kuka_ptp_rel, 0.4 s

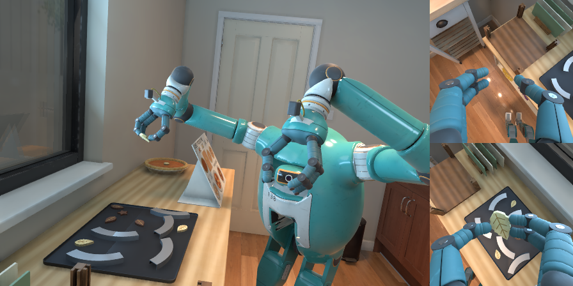R joints 99 70 -50 98 -101 93 -46, 579 -240 335, 55 2 -84, 8 -100 3, 27, tips 0 -24 129, 12 20 131, -12 20 130. L joints 98 66 -44 96 -105 100 -41, 577 242 345, 54 2 -84, 1 -100 -1, 44, tips 0 31 146, 12 -30 146, -12 -30 146. Torso joints 465. Base. Camera 1064 533 496, -70 -69 -17, -71 70 10

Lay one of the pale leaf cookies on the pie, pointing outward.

R: PTP_REL {A1 -0.19, A2 0.54, A3 0.24, A4 0.54, A5 0.24, A6 -0.06, A7 0.09}
R: GRIP(12.3)
L: PTP_REL {A1 0.20, A2 -0.02, A3 0.04, A4 0.48, A5 0.06, A6 0.31, A7 0.46}
L: GRIP(44.0)
SET_base({forward -18.9, left -19.4, turn_left -3.03})
